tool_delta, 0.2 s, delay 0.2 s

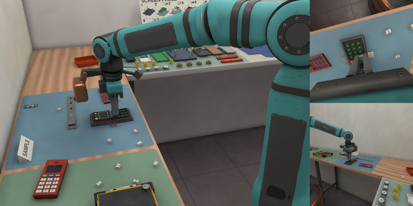R -136 511 850, 0 100 0, 26 0 -96, 12. Camera 1372, 0 49 87, 100 0 0

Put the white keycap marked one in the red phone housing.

R500500506500500500497
